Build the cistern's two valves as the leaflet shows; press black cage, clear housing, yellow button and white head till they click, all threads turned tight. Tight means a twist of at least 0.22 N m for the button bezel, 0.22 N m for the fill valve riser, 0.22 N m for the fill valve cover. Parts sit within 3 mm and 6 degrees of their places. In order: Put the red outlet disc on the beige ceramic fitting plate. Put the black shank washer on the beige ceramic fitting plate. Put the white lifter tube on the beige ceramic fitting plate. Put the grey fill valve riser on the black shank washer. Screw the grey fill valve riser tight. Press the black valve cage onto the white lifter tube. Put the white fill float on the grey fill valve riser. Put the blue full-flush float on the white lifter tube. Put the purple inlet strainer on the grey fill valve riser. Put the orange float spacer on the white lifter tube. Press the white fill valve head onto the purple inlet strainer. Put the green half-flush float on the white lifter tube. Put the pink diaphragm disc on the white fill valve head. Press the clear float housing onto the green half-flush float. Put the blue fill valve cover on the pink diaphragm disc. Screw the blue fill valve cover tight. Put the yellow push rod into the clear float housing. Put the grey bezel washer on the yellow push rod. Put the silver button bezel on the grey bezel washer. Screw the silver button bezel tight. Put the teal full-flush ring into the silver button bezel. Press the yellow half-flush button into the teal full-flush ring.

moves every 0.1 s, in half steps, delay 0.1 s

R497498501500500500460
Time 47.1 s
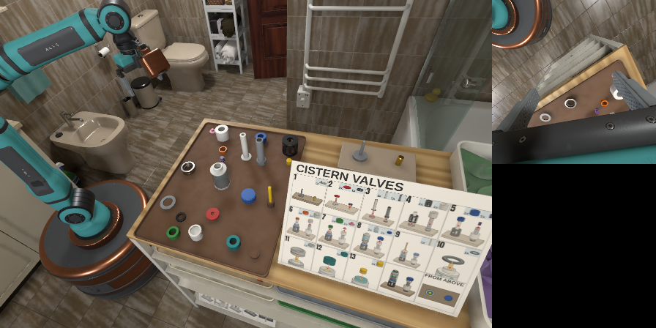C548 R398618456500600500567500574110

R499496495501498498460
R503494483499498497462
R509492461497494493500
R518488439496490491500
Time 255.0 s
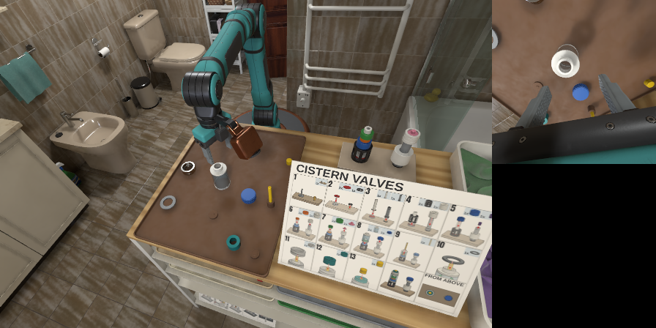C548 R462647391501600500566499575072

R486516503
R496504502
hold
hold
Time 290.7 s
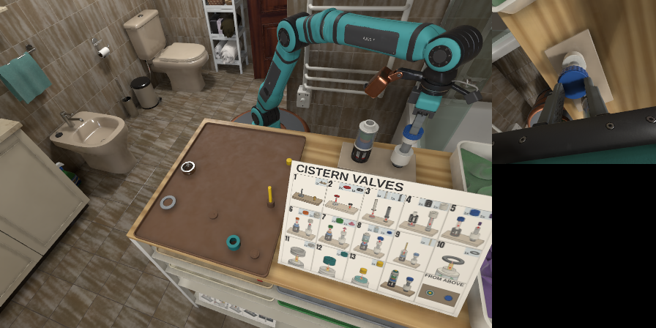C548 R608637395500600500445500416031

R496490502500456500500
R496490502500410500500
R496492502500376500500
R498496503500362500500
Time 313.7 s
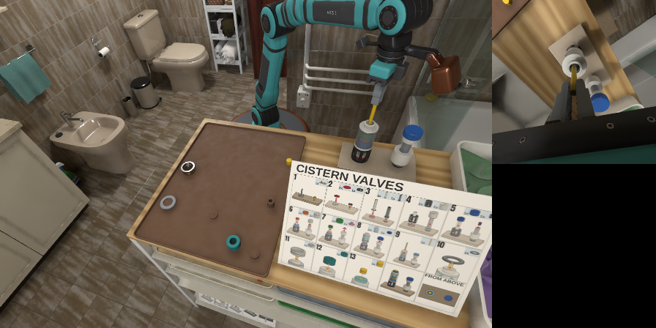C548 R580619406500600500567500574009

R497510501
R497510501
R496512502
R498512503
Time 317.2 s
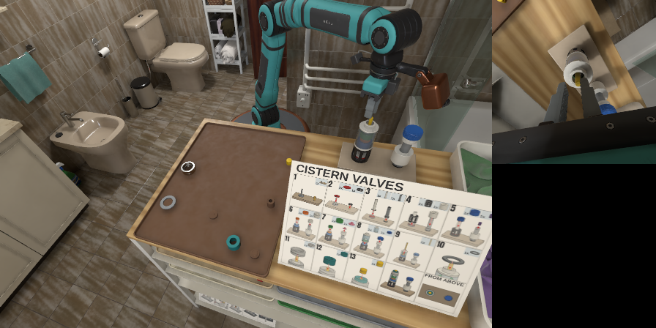C548 R576626405500600500567500574020

R377460480500500500540
R369476477500500500540
R364488477500500500538
R363498476
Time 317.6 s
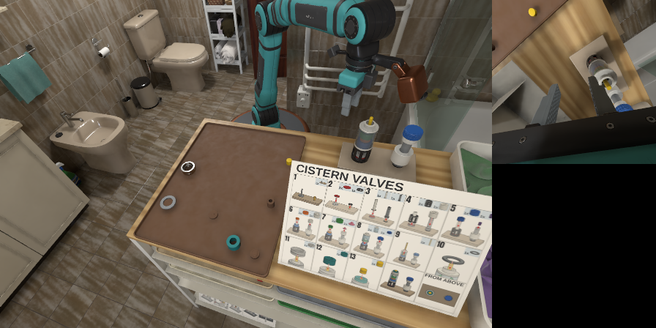C548 R555619401501600500567500574065

R363504476
R364508477
R364512477
R366516478
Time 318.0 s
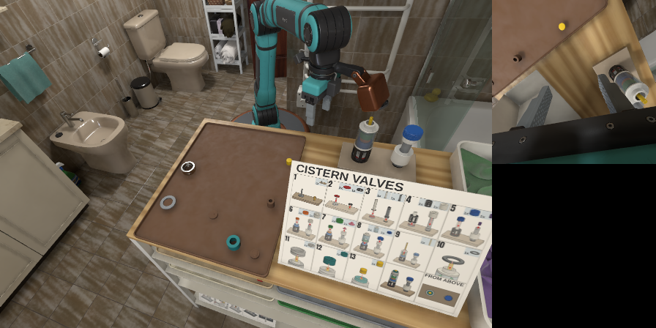C548 R533620397501600500567499574070

R367520476
R367524476
R367526476
R369528477
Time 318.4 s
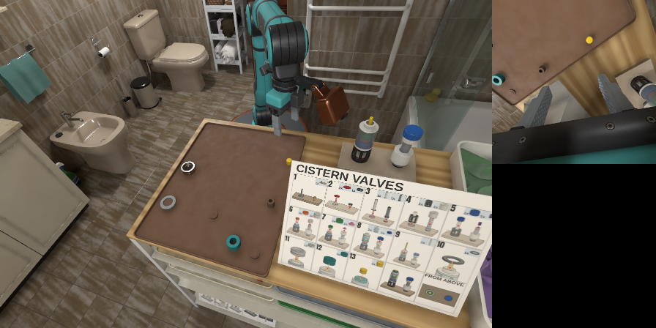C548 R510624392501600500567499574070

R369530477
R371532479
R371534479
R372538480
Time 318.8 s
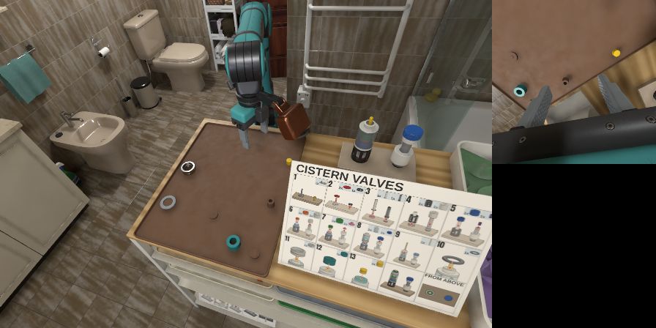C548 R488630387501600500567499574070

R372540477
R373544478
R375544479
R377548480
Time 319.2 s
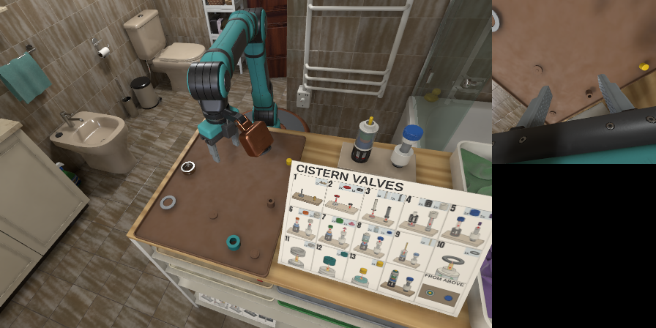C548 R466637383501600500567499574070

R378550478
R380552479
R381556480
R383560481
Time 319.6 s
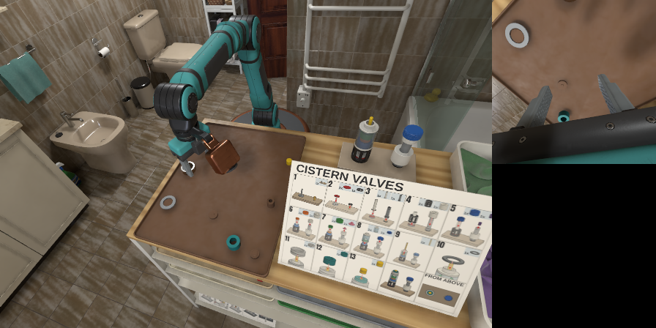C548 R445646379501600500567499574070

R386566481
R392572482
R401574483
R419572487
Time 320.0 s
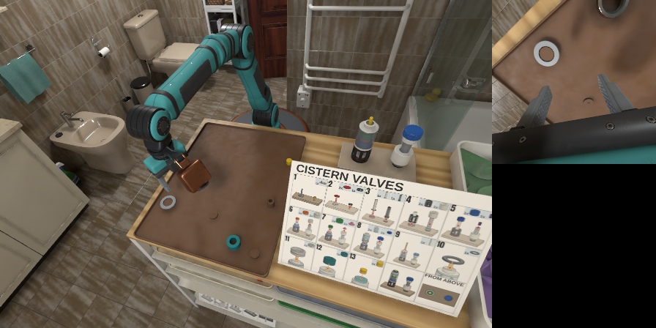C548 R425658375501600500567499574070

R438562491
R461548495
R478532498
R490516501
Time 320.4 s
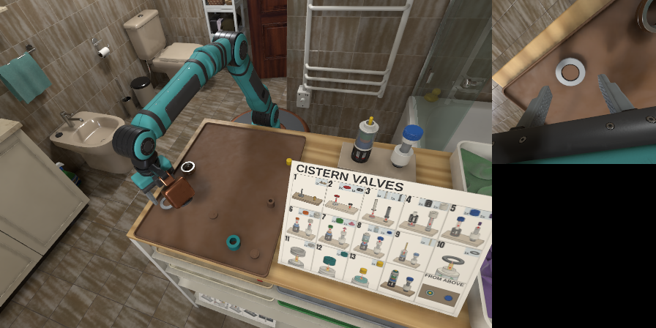C548 R415669373501600500567500574070

hold
hold
hold
hold
hold
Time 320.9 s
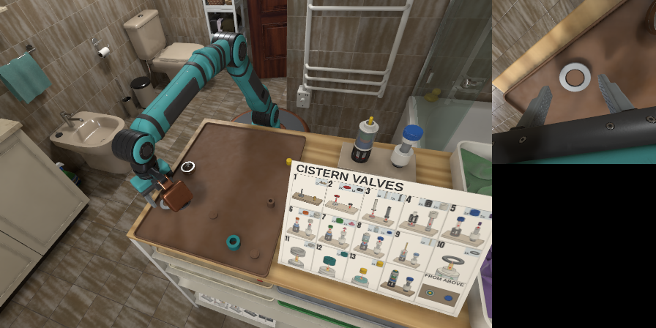C548 R414671373500600500567500574070

R503496502
R506496501
hold
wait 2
R502508504
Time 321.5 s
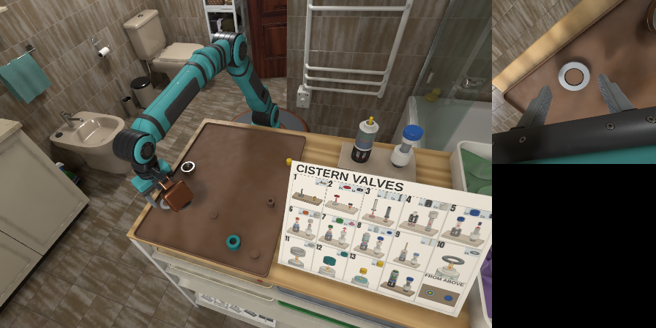C548 R414671373500600500567500574070

R502518504
R501532503
R501536503
R501532503
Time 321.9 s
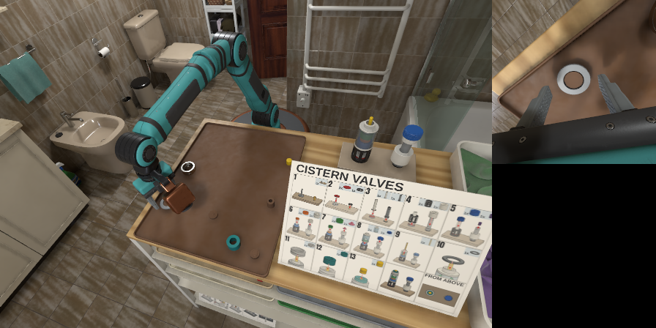C548 R414675373500600500567500574070

R501522503
hold
R502502501
hold
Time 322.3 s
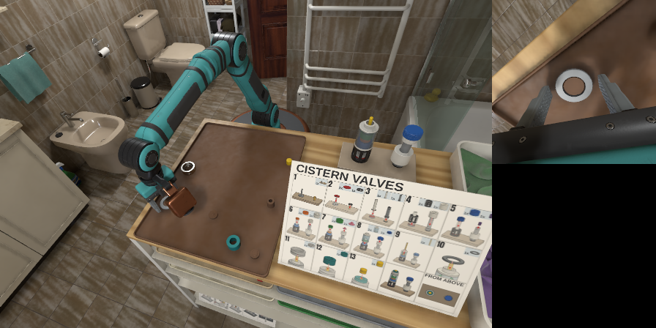C548 R414678373500600500567500574070

R503498502500500500472
hold
hold
hold
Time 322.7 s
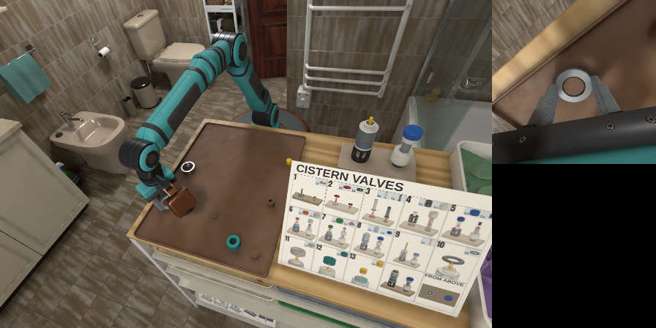C548 R414679373500600500567500574049

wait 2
R501486503500500500490
R502470501
R508444502
R520420505
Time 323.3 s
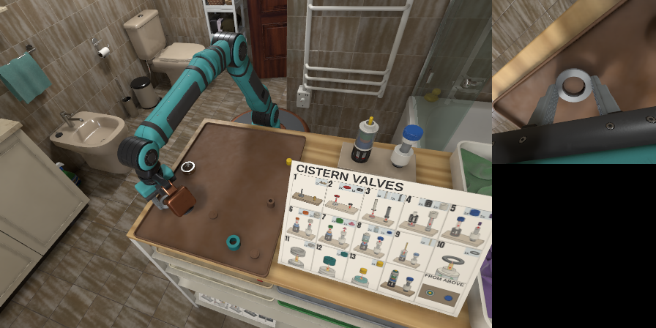C548 R415675373501600500567500574049

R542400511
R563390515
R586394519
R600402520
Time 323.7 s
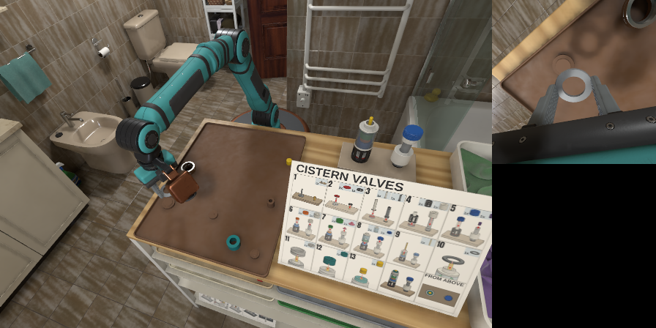C548 R423658375500600500567500574049

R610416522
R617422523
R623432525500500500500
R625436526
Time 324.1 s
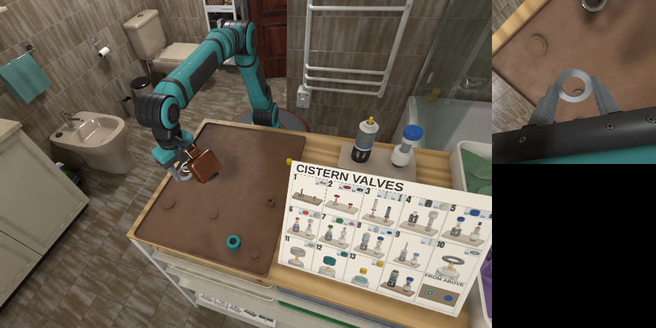C548 R442645378500600500567500574049

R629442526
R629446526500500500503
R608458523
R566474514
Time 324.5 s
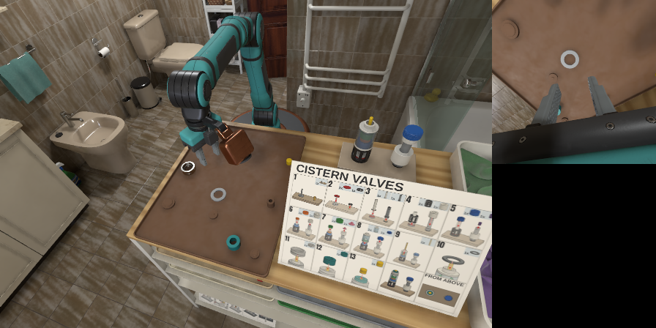C548 R464636383499600500567501574042

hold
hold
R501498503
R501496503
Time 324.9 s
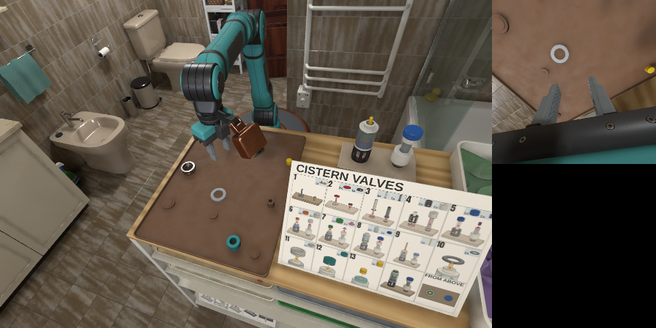C548 R467635383500600500567500574042

R501494503
R497498501
R492514498
R487534495
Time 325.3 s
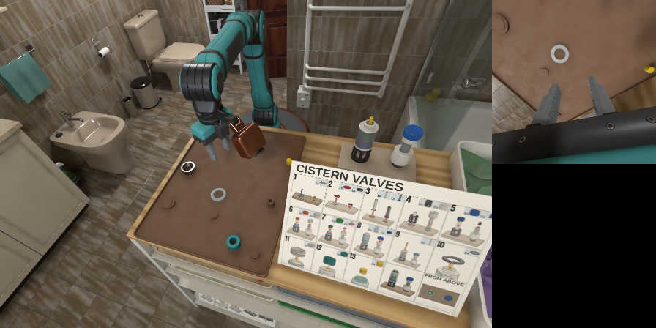C548 R466635383500600500567500574042

R483560494
R479582492
R475598492
R473606491500500500528
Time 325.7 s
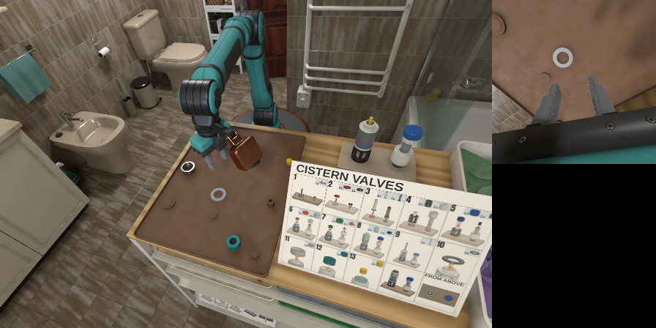C548 R462648381500600500567500574042

R473606491
R476598493
R481584493
R487566495
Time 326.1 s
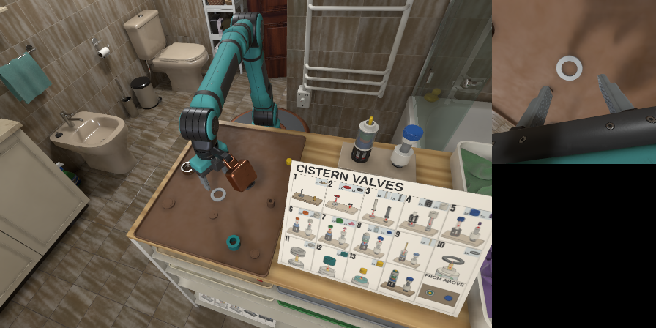C548 R458666379500600501567500574070

R492546498
R497526501
R499510502
hold
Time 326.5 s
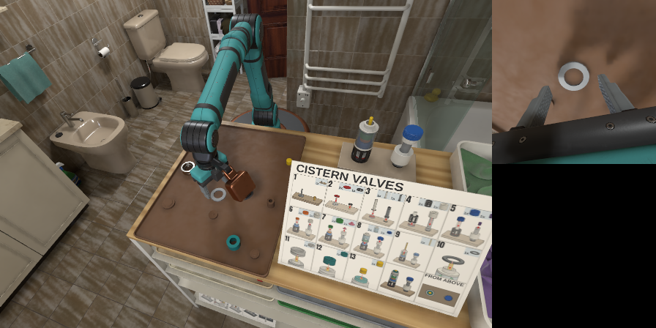C548 R457672379500600500567500574070

hold
hold
R503508502
R503518502
R503532502
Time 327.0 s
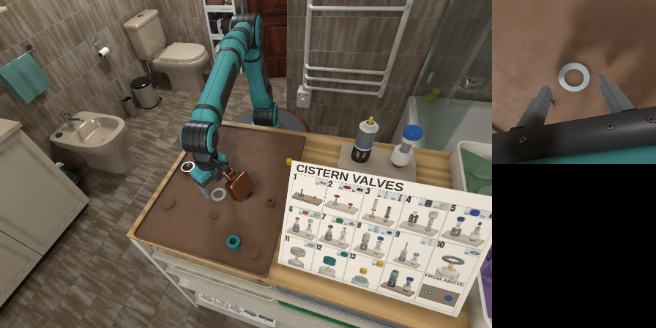C548 R457673379500600500567500574070

R502536501
R501532503
R501522503
R501510503
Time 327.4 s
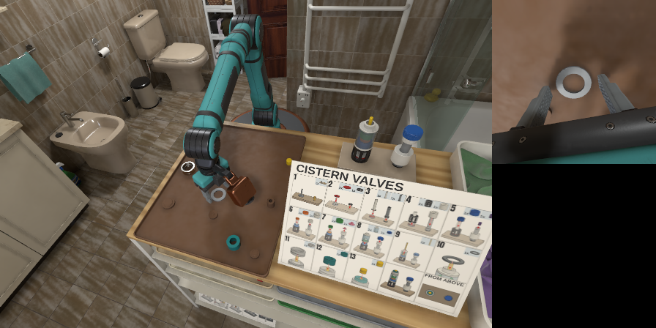C548 R457679379500600501567500574070

hold
hold
R502498501498500499472
hold
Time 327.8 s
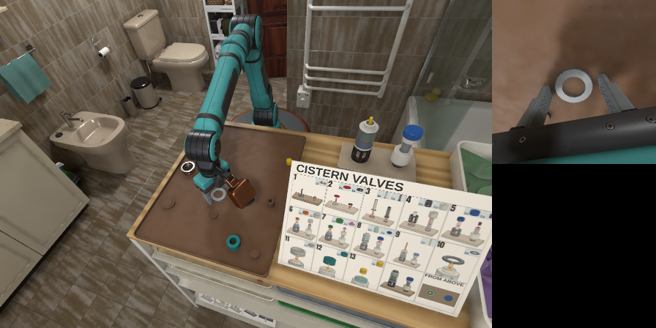C548 R457680379500600500567500574070

hold
hold
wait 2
R501486503500500500490
R502472504
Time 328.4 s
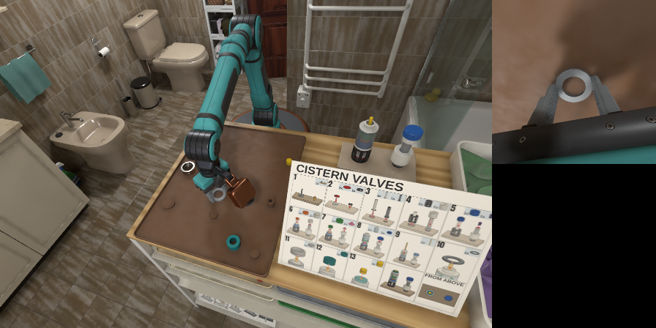C548 R457680379500600500567500574049

R504452505
R512436507
R531424518
R554418530
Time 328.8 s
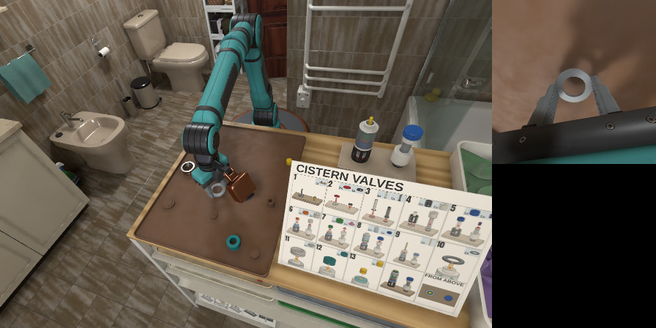C548 R458671380500600500567500574049

R578418545
R595420552
R606426556
R611428557
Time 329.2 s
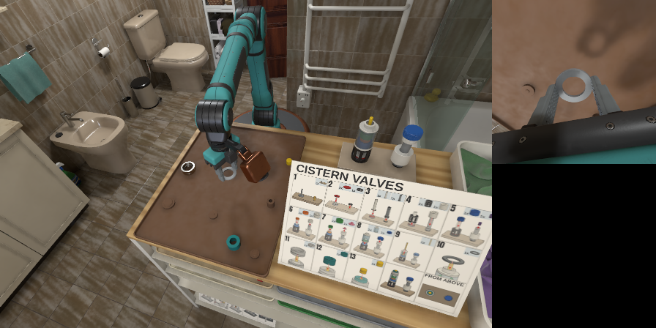C548 R473658388500600500567500574049

R613434556
R614438554
R616440551
R618444548
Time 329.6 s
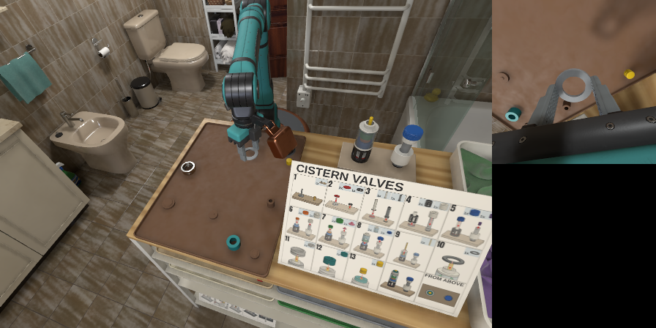C548 R489649396500600500567500574049

R621444542
R622448538
R624450535
R624452530
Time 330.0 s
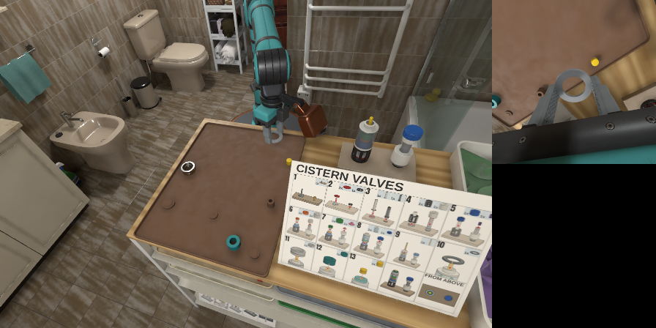C548 R512639404500600500567500574049

R627454525
R629456519
R630460513
R632462509
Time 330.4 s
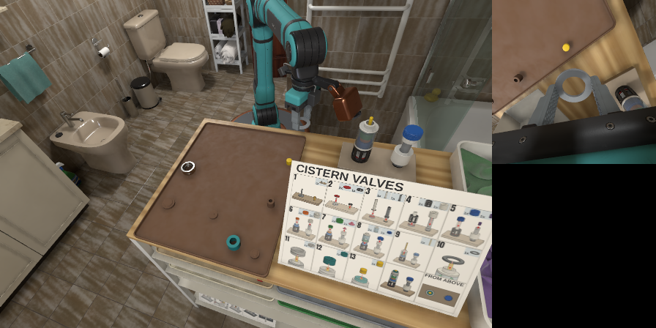C548 R531632407500600500567500574049

R632466505
R634470501
R637478498
R637486493
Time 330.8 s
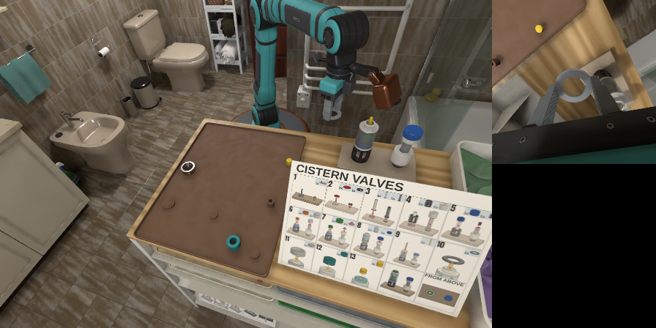C548 R557626408500600500567500574049

R629500491
R615512492
R585530495
R555542498
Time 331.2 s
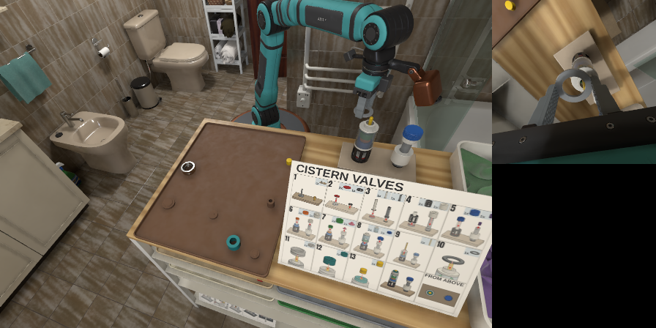C548 R577628407500600500567500574049

R526542499
R509534501
R502518501500500500500
hold
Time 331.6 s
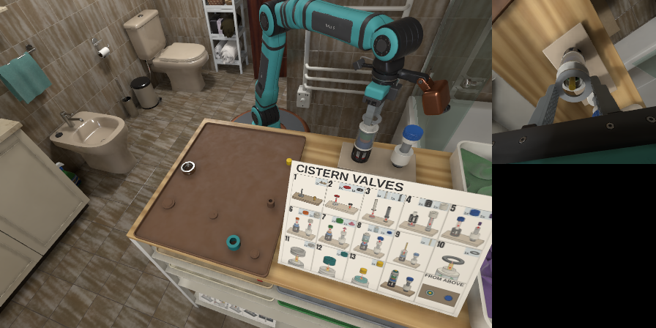C548 R581635406500600500567500574049

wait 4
R496498502
R495498501
R492498502
hold
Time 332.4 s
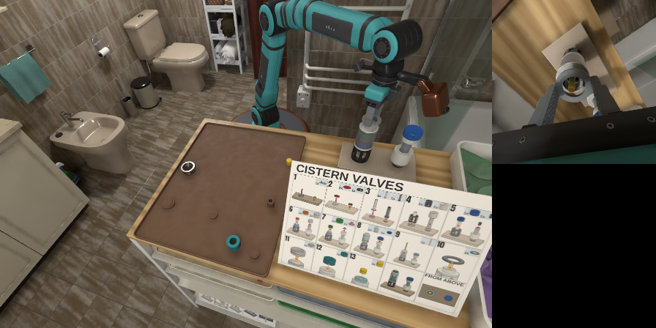C548 R581635406500600500567500574049

hold
hold
hold
R499500502
R500504500
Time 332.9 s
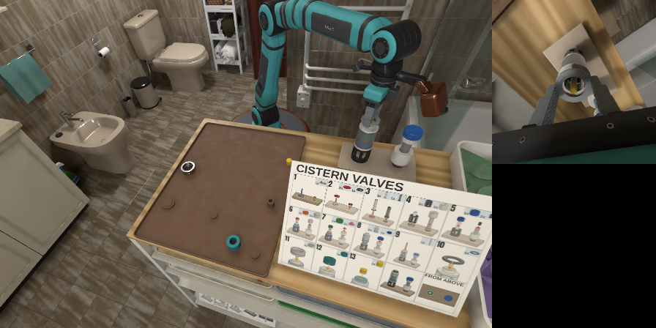C548 R580635406500600500567500574049

R500508500
R497508501
R497506501
R496504502
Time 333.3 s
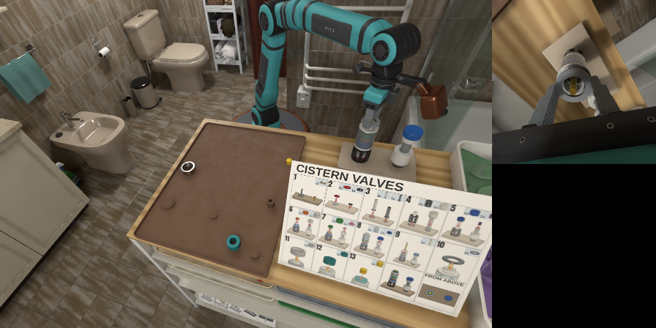C548 R580637406500600500567500574049

R499502502
R499502502
hold
R498500503
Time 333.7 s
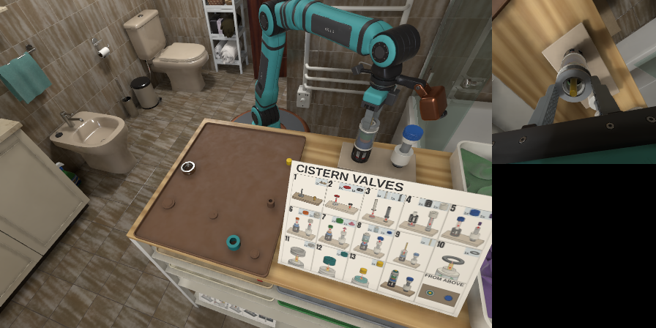C548 R580638406500600500567500574049

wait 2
R496498502
hold
R496498500
R498496499
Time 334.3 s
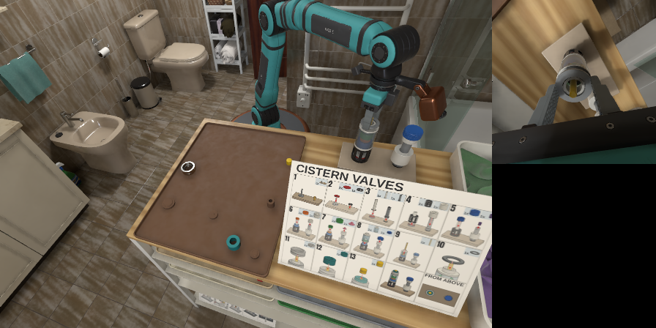C548 R580638406500600500567500574049

R500498500
R499500502
R498502503
R498504503
